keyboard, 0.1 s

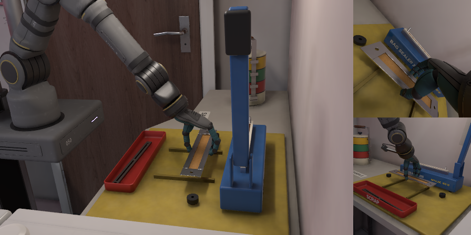R 31 429 812, 0 100 0, 97 0 -24, 43, tips 13 12 104, 17 67 105, 3 67 105. Base. Camera 491, -3 39 92, 100 7 0

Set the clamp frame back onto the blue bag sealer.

> x14
